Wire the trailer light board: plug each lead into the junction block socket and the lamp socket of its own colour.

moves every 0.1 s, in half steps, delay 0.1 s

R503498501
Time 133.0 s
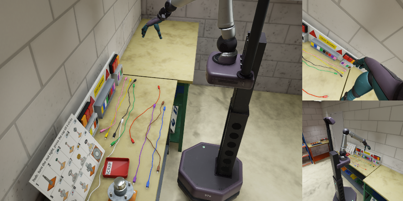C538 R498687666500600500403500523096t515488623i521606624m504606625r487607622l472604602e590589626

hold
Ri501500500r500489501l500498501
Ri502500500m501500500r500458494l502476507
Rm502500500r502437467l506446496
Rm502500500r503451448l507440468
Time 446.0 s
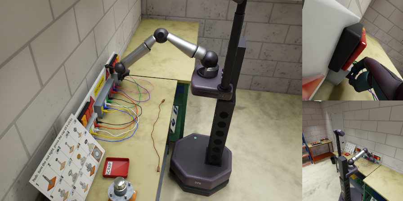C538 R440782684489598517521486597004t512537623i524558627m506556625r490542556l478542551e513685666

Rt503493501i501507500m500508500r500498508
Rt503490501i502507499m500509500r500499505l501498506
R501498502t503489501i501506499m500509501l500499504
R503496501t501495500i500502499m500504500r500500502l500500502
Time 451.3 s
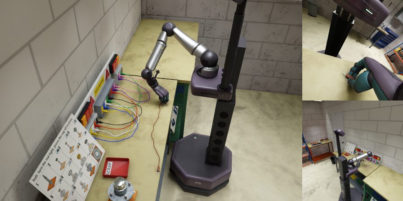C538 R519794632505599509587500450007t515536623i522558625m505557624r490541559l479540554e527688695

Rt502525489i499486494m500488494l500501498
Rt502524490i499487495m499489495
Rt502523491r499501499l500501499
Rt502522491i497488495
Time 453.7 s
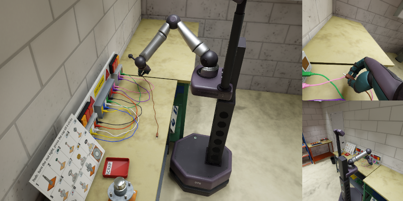C538 R473776694468593517547500588007t515535624i524557625m506558625r490543556l478542551e537672697

R412528587504438509500
R416536561503458508500
R426538534501476504500t501521492i498489496m500490495
R447532515
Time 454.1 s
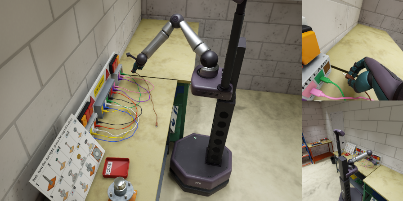C538 R460779706460591507518500598007t515535624i524557625m506558625r490543556l478542551e540676702

R467522506
R485510503
hold
Rt501520492i498490496
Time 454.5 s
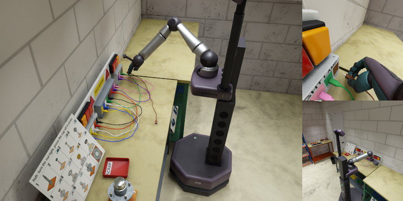C538 R453784708459591505513500599007t515535624i524557625m506558625r490543556l478542551e536681702

hold
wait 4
R501498497
hold
hold
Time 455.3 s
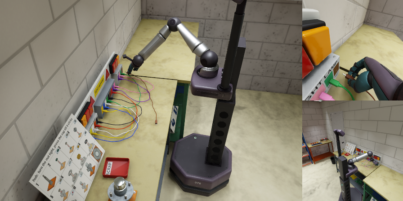C538 R453784708459591505513500599007t514535624i524557625m506558625r490543556l478542551e536681702

hold
hold
R495496503499500488500
R488492504497502475500
R477486506495504457500
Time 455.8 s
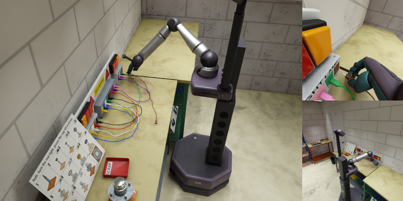C538 R452784709461592505513500599007t514535624i524557625m506558625r490543556l478542551e536681701

R473484504493506451500
R472486502492506457500
R478492500493504468500
R486494500497502482500
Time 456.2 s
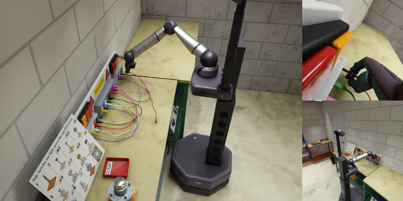C538 R449782709485599503516500599007t514535624i524557625m506558625r490543556l478542551e530685697

R491496501499500491500
R494496502
hold
R498500501t502520493i498489496
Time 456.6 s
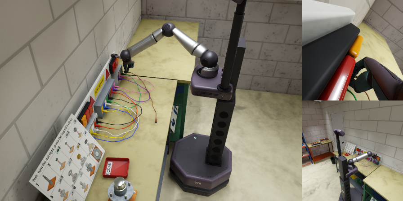C538 R447781709491600501517500599007t514535624i524557625m506558625r490543556l478542551e527688695

R498500501
R497500499
R496498501
R496498501t503520492i497491496
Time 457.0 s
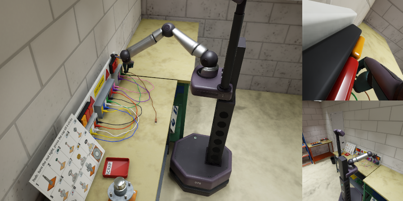C538 R446782709491600501517500599007t514535624i524557625m506558625r490543556l478542551e526689695

R494498502t503519493
R494498502i498491496m499491495
Rt502520492i499489496m499490495
Rt502522491
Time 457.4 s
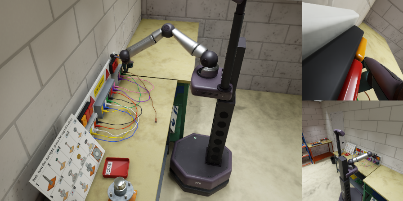C538 R445782710491600501517500599007t515535624i523557625m506557624r490543556l478542551e526689695

Rt503523491i498488495m500489495
hold
hold
R497498499501500504500t504533483i497483492m499484491
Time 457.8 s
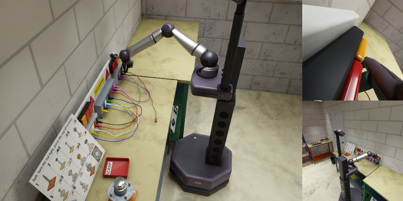C538 R445782710491600501517500599007t515535624i523557625m507557624r490543556l478542551e526689695

R493498500500500507500t506540478i496479490m498481489
R488498501t506541476i496477489m497479488
R483496500501500504500
R480494499m497479488
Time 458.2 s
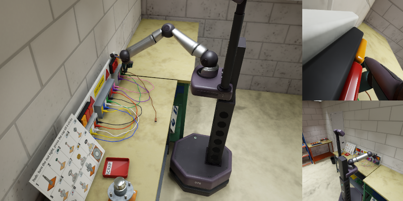C538 R444782710488599502517500599006t514536623i522557625m506557624r490543556l478542551e526689695

R478494500
hold
R487496499
hold
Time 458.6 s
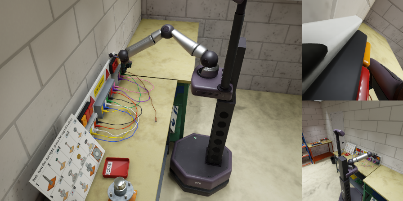C538 R442781710488599502517500598006t512536623i521557625m506557624r490543556l478542551e524691694

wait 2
R494496499
R499498498
R503498498
R508500497t507532485i499481491m499483491
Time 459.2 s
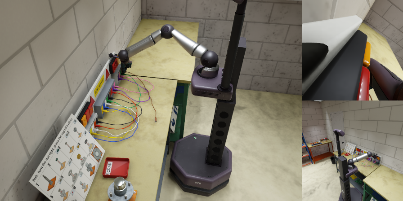C538 R442781710488599502517500598006t513536623i521557625m506557624r490543556l478542551e525691694

R506500498t502512497i500494498m499494498
Rt499499500i500501500m502501500
Rt500497499i501503500m504503500
Rt499496499i500505500m501505500
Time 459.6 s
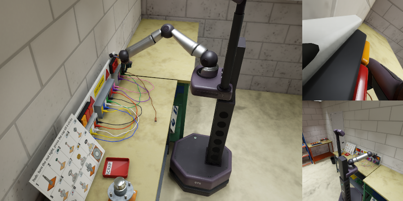C538 R443782710487599502517500599009t513534624i520558625m505558625r490543556l478542551e525690694

R502498499t501494500i501507500m501507500r500498504l500498504
R502496499i502504500m501505500r500499504l500499503
R509482496t502498501i502502500m500502500r500498507l501498506
R521468485i502500500l501499504
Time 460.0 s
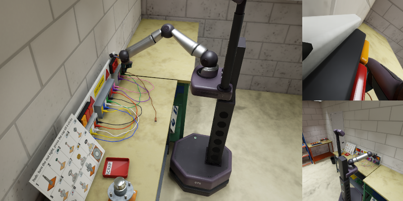C538 R443782710487599502517500599021t513529623i521565625m507565625r490541559l478540554e525690694

R544456458500496500500t501500501r500499505l501499504
R564452427500492500500r500500502
R575462394500478500500r500500502e539430500
R578474373500466500500l500500501
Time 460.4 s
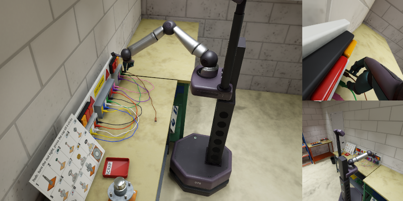C538 R450775703487599502514500599022t515528625i523565625m506565625r490540565l479539559e531679695

R575490363500450500500
R572496358499442498500
R568498356501434497500
R568498356501432497500e515462480
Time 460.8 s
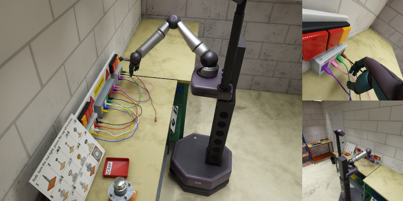C538 R461773680487599498487500599022t515528625i523565625m506565625r490540566l479539560e536670692

R568500356499432498500e510468479
R570500355499432498500e505476479
R568500356500432500500e499478474
R568500356500432500500e492484471
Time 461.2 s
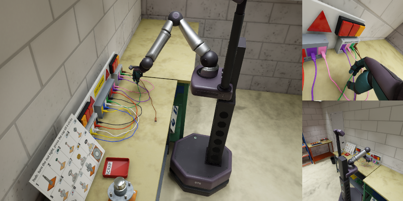C538 R471773660489599495455500589022t515529625i523565625m506565625r490540566l479539560e537666689

R568498356500432500500e487488467
R568498356499432498500e482492466
R568498356499430498500e478498462
R568500356500430500500e473500458
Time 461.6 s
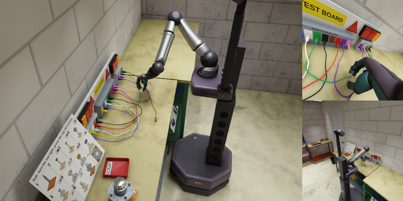C538 R482773636492599492425499566022t515529625i523565625m506565625r490540566l479539560e535663684

R568500356500430500500e467506452
R568500356500432500500e463510446
R568506359500436500500e455518441
R567516364500442500500e449530433
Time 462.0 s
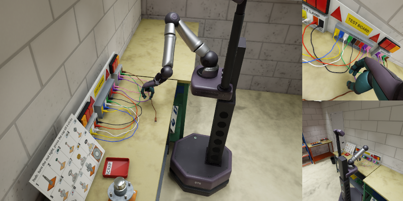C538 R492773612496599490405499532022t515529625i523565625m506565625r490540566l479539560e530664677

R559534384500456500500e441546429
R547548407500470500500e439554433
R534548437500482500500
R523536460
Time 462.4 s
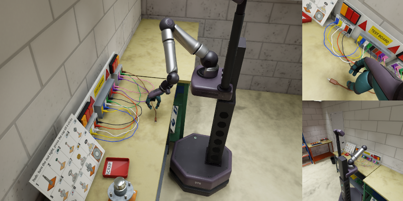C538 R502778592499599490400499504022t515529625i523565625m506565625r490540566l479539560e521670665

R514520481
hold
hold
hold
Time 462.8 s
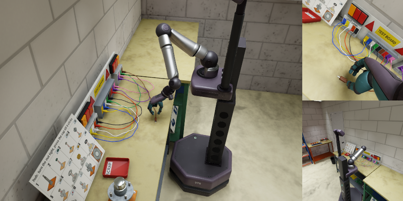C538 R505783586499599490400499500022t515529625i523565625m506565625r490540566l479539560e516675660

hold
hold
hold
R502498503
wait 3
R502506499
R502516496
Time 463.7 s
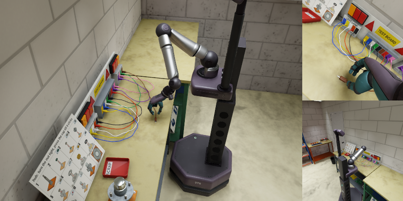C538 R505783586499599490400500500022t515529625i523565625m506565625r490540566l479539560e516675660

R503530493500498500500
R503540491
R502542492
R501540494
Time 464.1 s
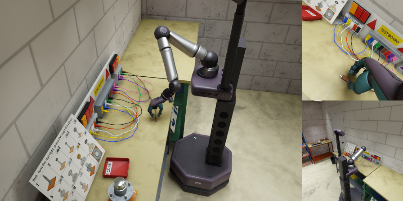C538 R505789585500599490400500499022t515529625i523565625m506565625r490540566l479539560e513680657

R502530496e484534491
R502520499
R503512501
R501506502t500506499i500496500m500496500
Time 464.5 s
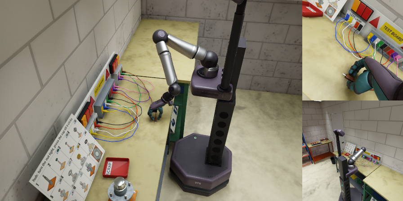C538 R505793584500599490400500499022t515529625i523565625m506565625r490540566l479539560e511684656

R501504502t500506499
R501502502t500505500i500495500m500496500
R503502501t500503500i500495500m500496500
Rt500503500i500496500m500496500
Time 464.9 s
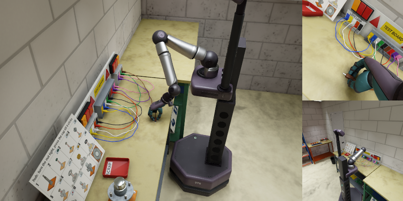C538 R505793584500599490400499499011t515534624i524560626m506560625r490540566l479539560e511685656

Rt501500500i500499500m500501501
Rt502516494i499493497m500495497r500500499l500500499
Rt504530487i497486494m499488494r500500497l501500497
Rt504533484i497483493m499485493
